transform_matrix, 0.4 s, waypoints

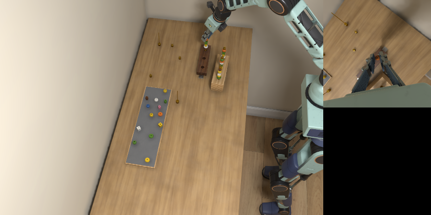R 547 -353 118, 28 -21 -94, -59 -81 0, 17. Base. Camera 483 1000 1468, 13 -55 -83, -98 -18 -3
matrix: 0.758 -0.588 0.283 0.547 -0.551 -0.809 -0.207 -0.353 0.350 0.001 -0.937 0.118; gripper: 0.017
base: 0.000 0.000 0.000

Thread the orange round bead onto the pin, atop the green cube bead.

matrix: 0.758 -0.588 0.282 0.547 -0.551 -0.809 -0.206 -0.353 0.350 0.001 -0.937 0.110; gripper: 0.016
